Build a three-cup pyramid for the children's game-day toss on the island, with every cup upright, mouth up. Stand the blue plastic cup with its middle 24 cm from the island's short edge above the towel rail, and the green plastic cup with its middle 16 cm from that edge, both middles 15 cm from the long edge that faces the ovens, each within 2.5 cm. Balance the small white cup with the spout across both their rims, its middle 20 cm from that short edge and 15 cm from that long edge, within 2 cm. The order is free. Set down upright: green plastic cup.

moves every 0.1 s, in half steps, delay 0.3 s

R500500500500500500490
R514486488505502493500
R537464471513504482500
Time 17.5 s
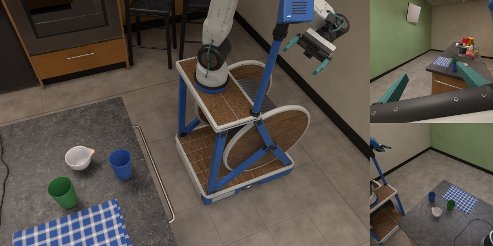C551 R598653437431507428429475566110

R545452457518504474500
R537448455520504471500
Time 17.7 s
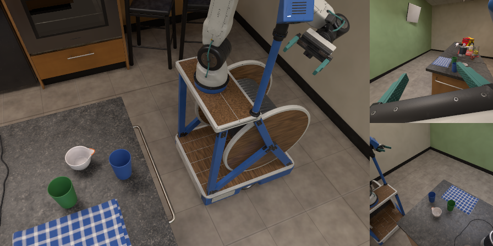C551 R598653437431508428429475566110

R521450454519504469500
R504452457519504469500
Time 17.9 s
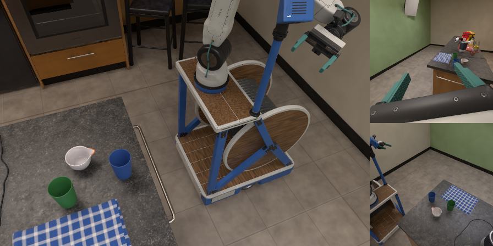C551 R604647431431521431428478565100

R484458459520504471500
R466462459520504471500
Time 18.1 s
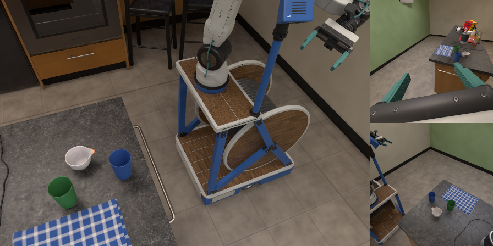C551 R607642428432532433427480565100

R444470460520506471500
R424478462520506471500
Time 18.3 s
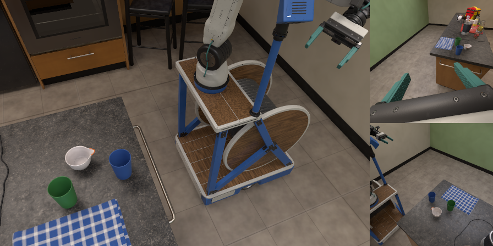C551 R606638423436544438426484565100

R410488465517504473500
R401496470514504476500
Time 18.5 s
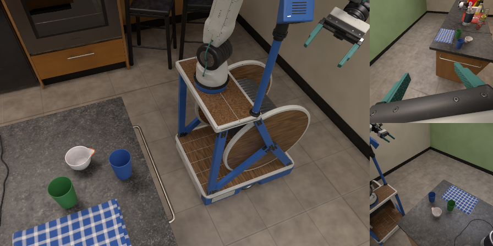C551 R602634418440556443425487565100

R399504473514504479500
R399510478511502483500
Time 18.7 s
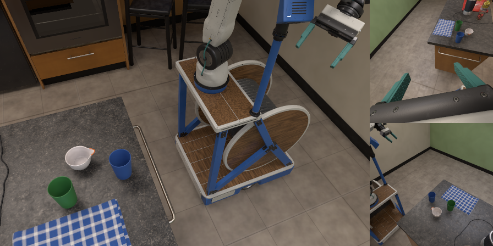C551 R593632414446567449426490566100

R398516480510502485500
R398522480509502488500
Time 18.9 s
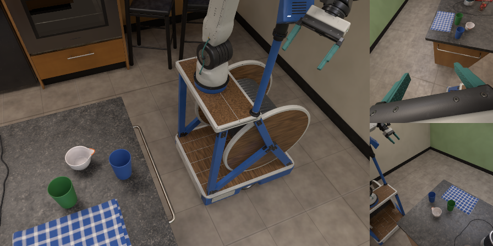C551 R582632410451574454426492567100

R398528480509502488500
R399530482508502489500
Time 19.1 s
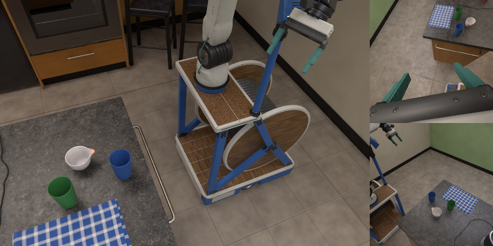C551 R568634407457580459426495567100

R400534484506502490500
R403538485505502493500
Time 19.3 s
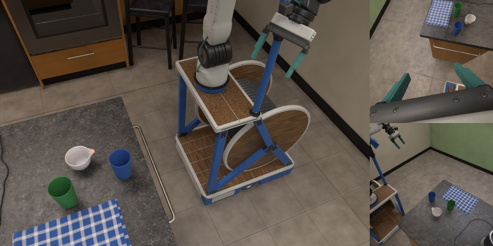C551 R559636405459583461426495567100

R403542485505502493500
R403544485505502493500
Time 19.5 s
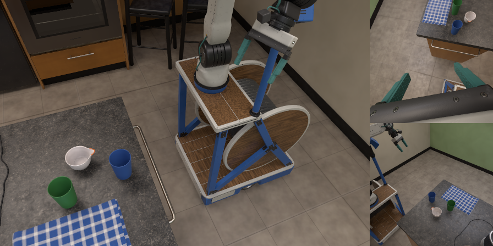C551 R548640403463586464426497568100

R404546487506502494500
R406550487504502495500
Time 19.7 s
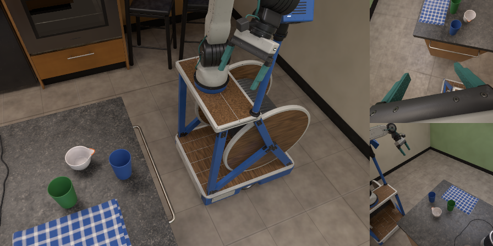C551 R538644401466587466427498568100

R408554486504502495500
R409556488503502496500
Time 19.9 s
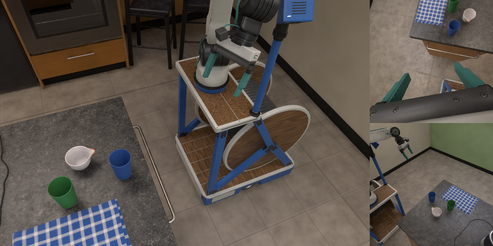C551 R524650399468590469427498569100

R409558488503500496500
R412558489503500496500
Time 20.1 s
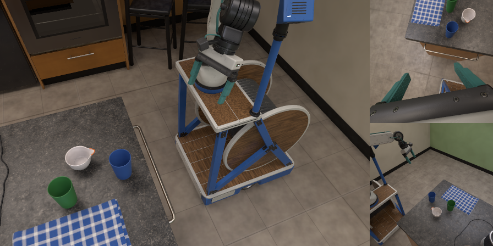C551 R516655398470590470428499569100

R414564488
R416566489502500499500
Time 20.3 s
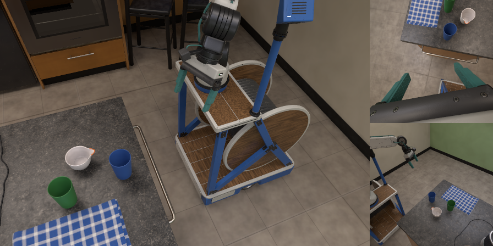C551 R506661396471591471428499569100

R416568489501500497500
R416568489502502499500
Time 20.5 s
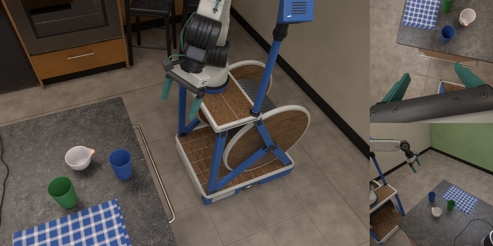C551 R494670394473592472428500569100

R420570491502502499500
R424574489
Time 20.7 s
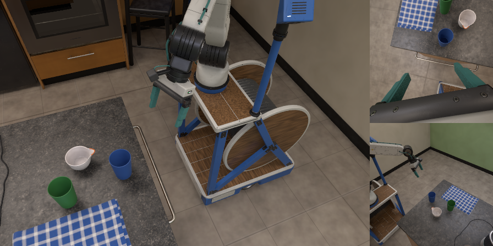C551 R487675393474593473428500569100

R424574489500500500500
R425576488
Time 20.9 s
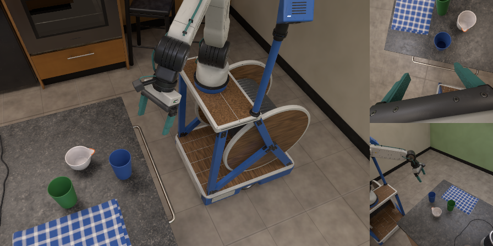C551 R478683392474593474428500570100

R432574492500500500500
R439570492
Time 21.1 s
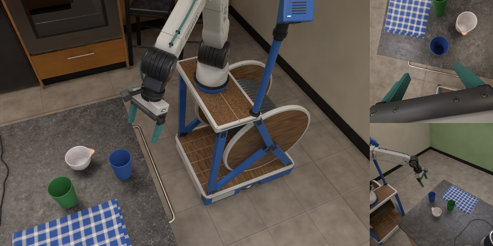C551 R470691391475593474428500570100

R456548494
R483520498
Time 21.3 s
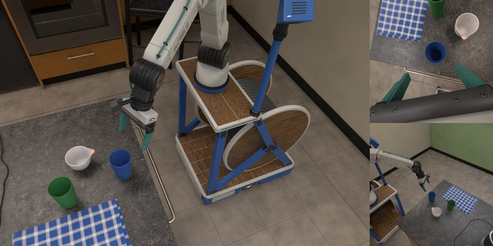C551 R461700389475593474428500570100

hold
hold
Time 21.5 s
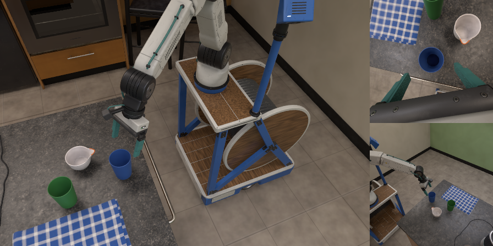C551 R455707389475593474428500570100

R499504498
R490528485
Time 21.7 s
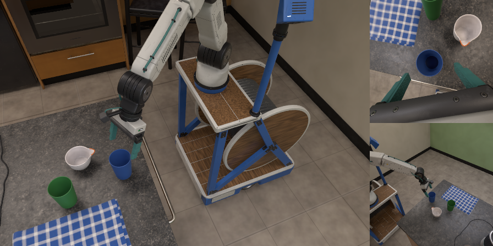C551 R454708388475593474428500570100

R483552473
R480566472
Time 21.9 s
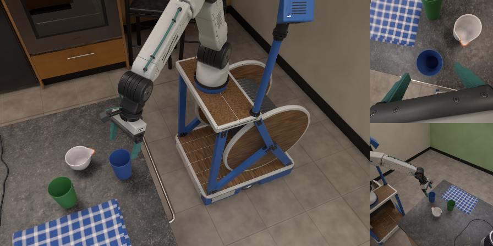C551 R454708388475593474428500570100

R481564478
R484552484
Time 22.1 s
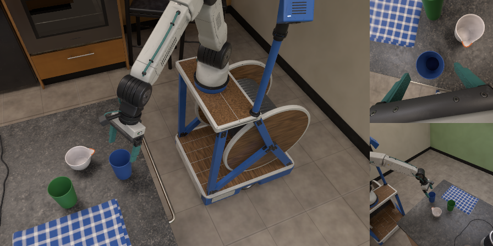C551 R453712386475593474428500570100

R489536488
R495520496
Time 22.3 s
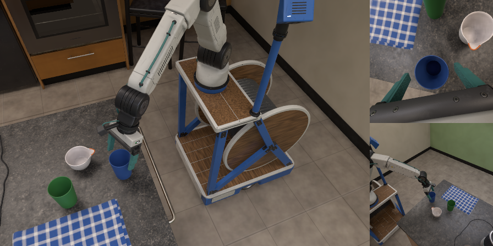C551 R451720383475593474428500570100

R499506498
hold
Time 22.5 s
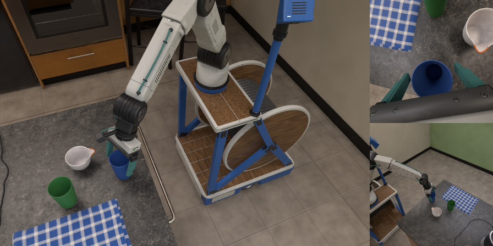C551 R449725382475593474428500570100

hold
R501500502500498500468
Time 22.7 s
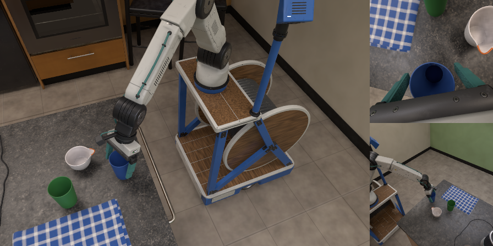C551 R449727381475593474428500570100

hold
R500500500500500500500
hold
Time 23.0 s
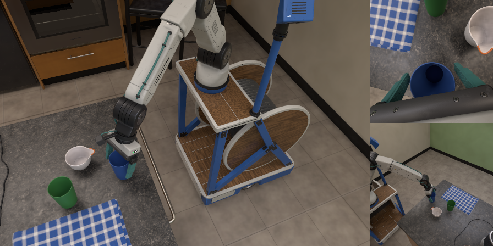C551 R449726381475593474428500570100

R500498500
R500482500
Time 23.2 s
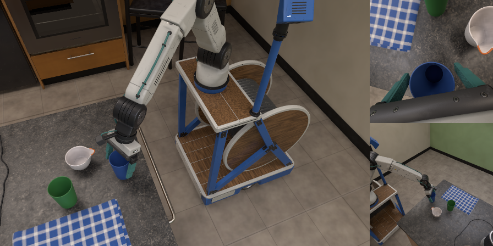C551 R449727381475593474428500569089

R498466501
R492456507
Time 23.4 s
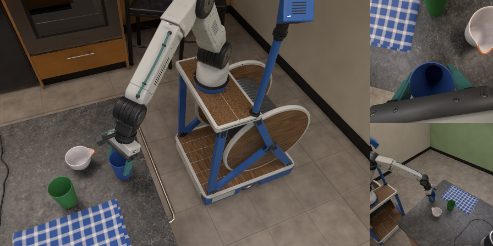C551 R449727381475593474428500569071

R488458511
R490472508
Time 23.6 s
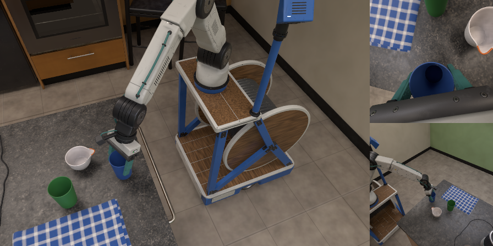C551 R449724381475593474428500569071

hold
hold
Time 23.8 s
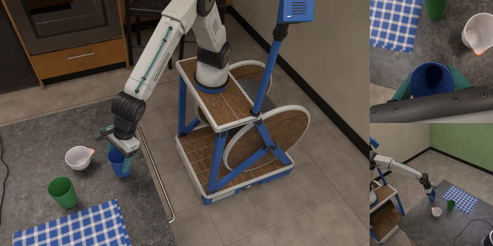C551 R448721382475593474428500569071

hold
R482500542500506500500
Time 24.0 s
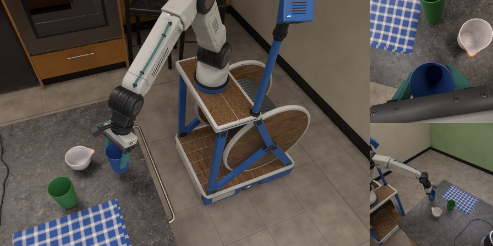C551 R447717383475593474428500569071

R464500584500514500500
R455496602500516500500
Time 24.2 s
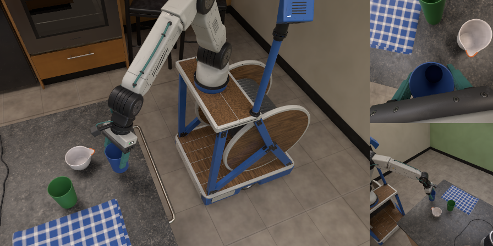C551 R447717383475593474428500569071

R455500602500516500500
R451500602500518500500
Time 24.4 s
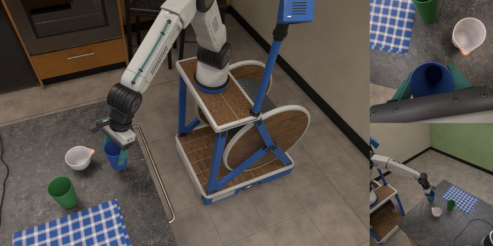C551 R444717389474593475430500572071

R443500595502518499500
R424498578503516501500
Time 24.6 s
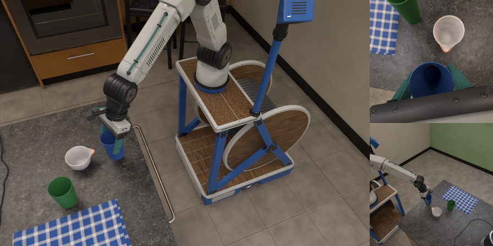C551 R437717403472593476436501577071

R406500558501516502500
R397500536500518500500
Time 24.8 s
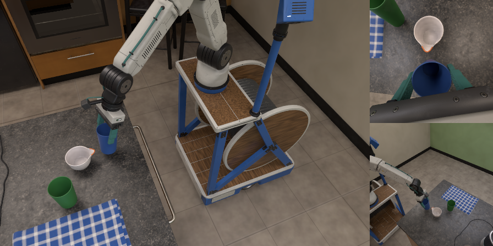C551 R433717411471593478440501580071

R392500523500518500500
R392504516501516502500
